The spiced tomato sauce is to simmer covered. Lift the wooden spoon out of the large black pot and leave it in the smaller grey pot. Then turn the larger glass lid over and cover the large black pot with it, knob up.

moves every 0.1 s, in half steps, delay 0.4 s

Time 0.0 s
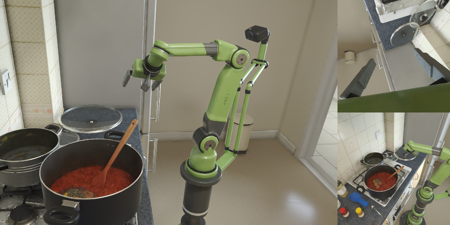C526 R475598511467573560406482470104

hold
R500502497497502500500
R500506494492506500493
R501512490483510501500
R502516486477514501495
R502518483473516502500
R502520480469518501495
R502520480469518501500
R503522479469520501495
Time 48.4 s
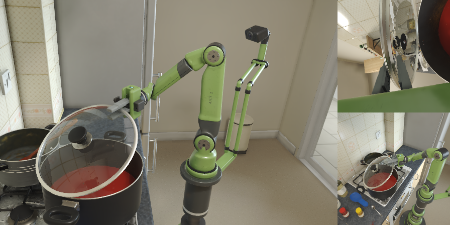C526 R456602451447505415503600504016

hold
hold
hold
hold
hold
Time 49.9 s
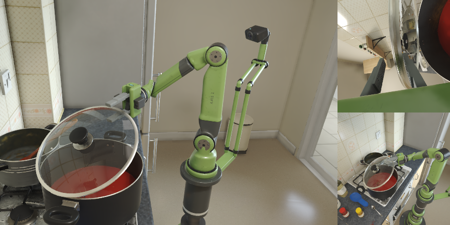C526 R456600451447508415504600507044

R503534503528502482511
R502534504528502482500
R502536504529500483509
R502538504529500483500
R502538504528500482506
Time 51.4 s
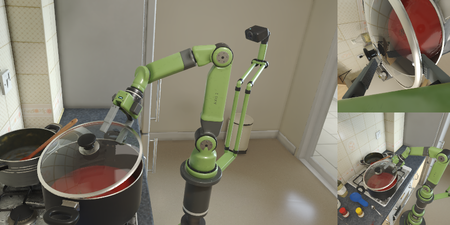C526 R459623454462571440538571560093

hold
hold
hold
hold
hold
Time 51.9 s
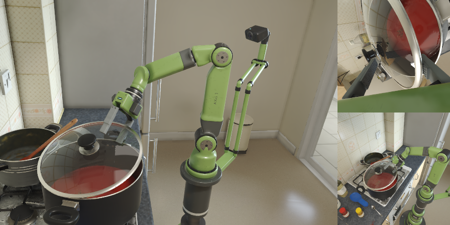C526 R459624455463572442539569561093

hold
hold
hold
hold
hold
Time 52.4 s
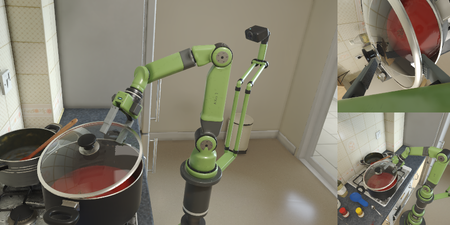C526 R459624455463572442539569561093

hold
hold
hold
hold
hold
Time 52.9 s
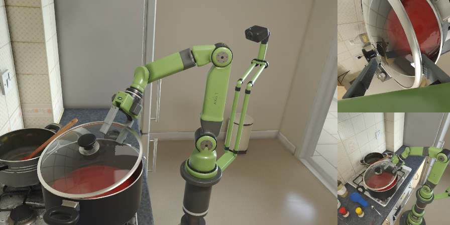C526 R459624455463572442539569561093

hold
hold
hold
hold
hold
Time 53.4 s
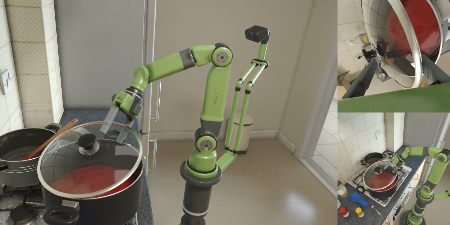C526 R459624455463572442539569561093

hold
hold
hold
hold
hold
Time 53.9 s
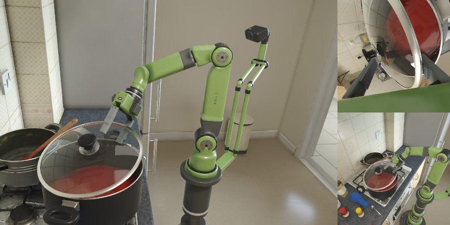C526 R459624455463572442539569561093

hold
hold
hold
hold
hold
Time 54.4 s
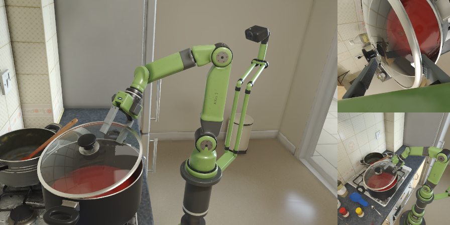C526 R459624455463572442539569561093

hold
hold
hold
hold
hold
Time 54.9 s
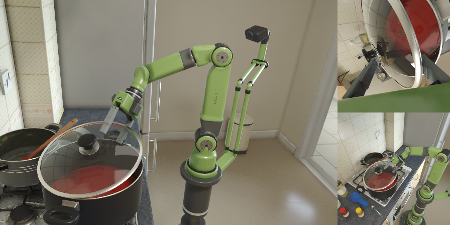C526 R459624455463572442539569561093

hold
hold
hold
hold
hold
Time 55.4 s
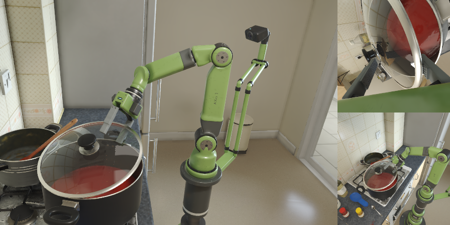C526 R459624455463572442539569561093

hold
hold
hold
hold
hold
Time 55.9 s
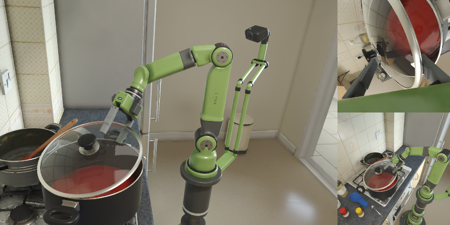C526 R459624455463572442539569561093

hold
hold
hold
hold
hold
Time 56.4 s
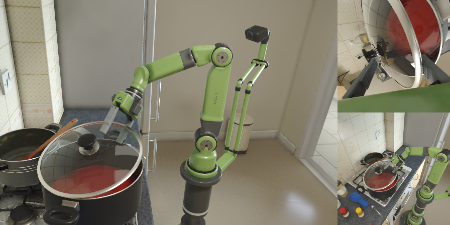C526 R459624455463572442539569561093

hold
hold
hold
hold
hold
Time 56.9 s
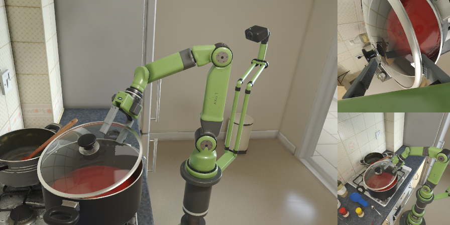C526 R459624455463572442539569561093

hold
hold
hold
hold
hold
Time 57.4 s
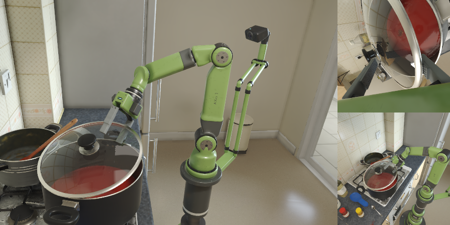C526 R459624455463572442539569561093

hold
hold
hold
hold
hold
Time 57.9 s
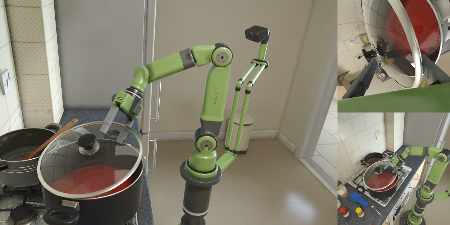C526 R459624455463572442539569561093

hold
hold
hold
hold
hold
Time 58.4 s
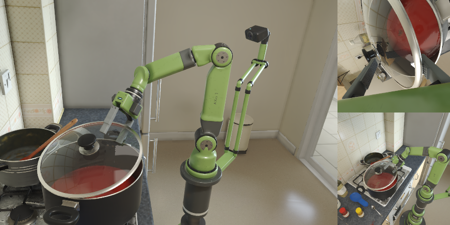C526 R459624455463572442539569561093

R506502508504500498500
R510506515507500495500
R512508519510500493500
R511508521511500494500
R511508521510500495500
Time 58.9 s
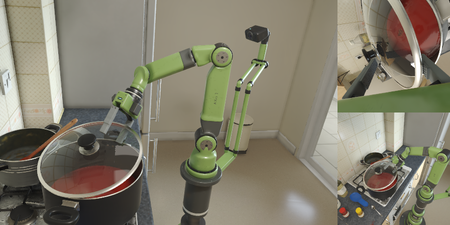C526 R459624455463572442539569561093

R511508518508500494500
R512508517508500494500
R510508515507500495500
R510506515506500497500
R509504514
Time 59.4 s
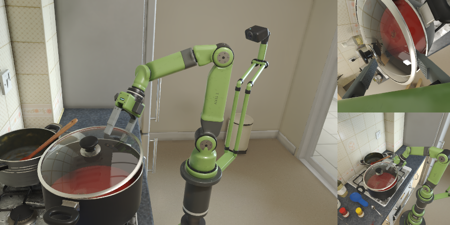C526 R462626460467578447542562566093

R509504514
R509502514501500499500
R510500515
R512498519504500498500
R516490523
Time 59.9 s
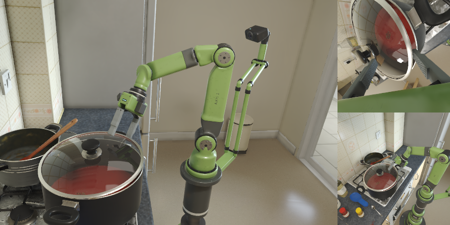C526 R464628463469581451544558569093

R517476526506502497506
R518452530507506495500
R520434532508508494510
R520422535508508494500
R520424535508508494500
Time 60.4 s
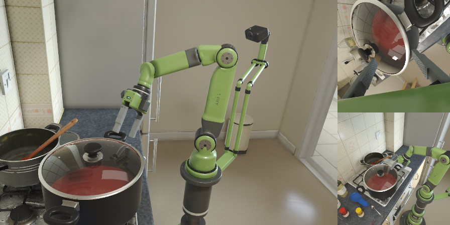C526 R468627469470583453544556570092

R515440528507506495500
R512458519504504496500
R506480508
hold
R500500500
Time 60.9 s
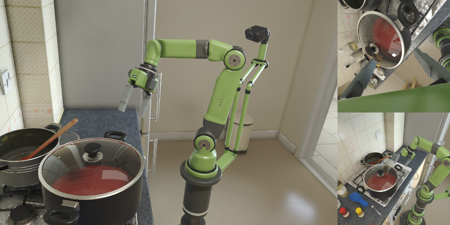C526 R473609477471587461552549570102

hold
hold
hold
hold
R500504500
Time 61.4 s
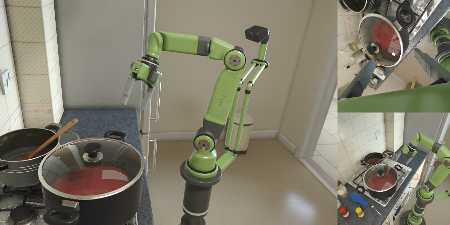C526 R474605479472588462553547570102

hold
hold
hold
hold
hold
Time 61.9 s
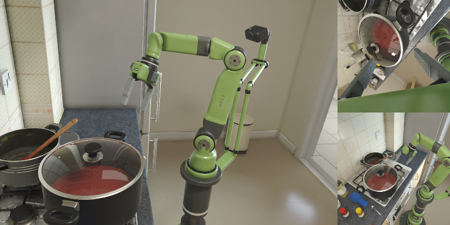C526 R474606479472588462553547570102

hold
hold
hold
hold
hold
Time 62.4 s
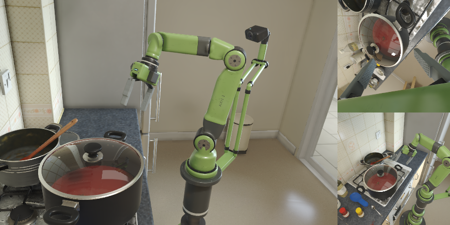C526 R474606479472588462553547570102

hold
hold
hold
hold
hold
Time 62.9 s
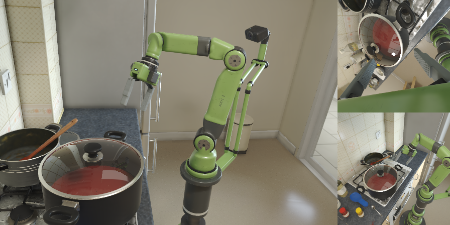C526 R474606479472588462553547570102

hold
hold
hold
hold
hold
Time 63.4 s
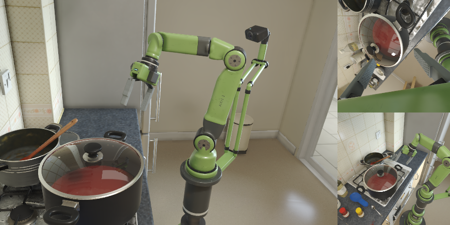C526 R474606479472588462553547570102

hold
hold
hold
hold
hold
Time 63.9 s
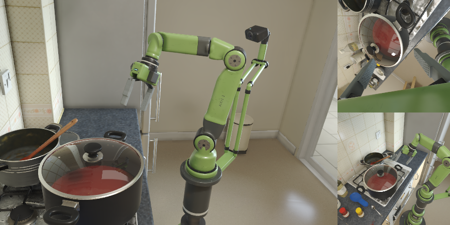C526 R474606479472588462553547570102

hold
hold
hold
hold
hold
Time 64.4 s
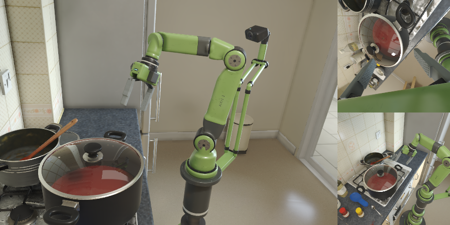C526 R474606479472588462553547570102

hold
hold
hold
hold
hold
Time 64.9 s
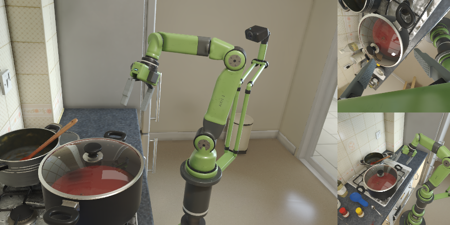C526 R474606479472588462553547570102

hold
hold
hold
hold
hold
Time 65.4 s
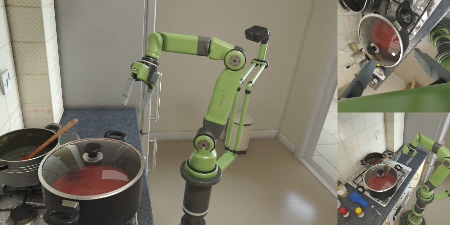C526 R474606479472588462553547570102

hold
hold
hold
hold
hold
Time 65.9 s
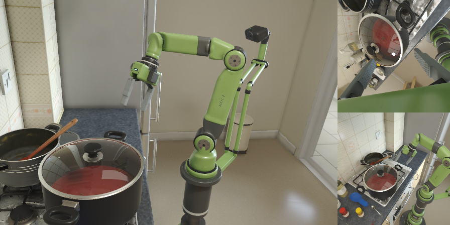C526 R474606479472588462553547570102

hold
hold
hold
hold
hold
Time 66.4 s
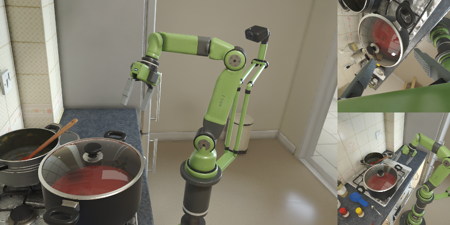C526 R474606479472588462553547570102

hold
hold
hold
hold
hold
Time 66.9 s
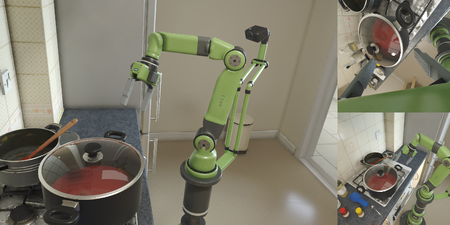C526 R474606479472588462553547570102

done
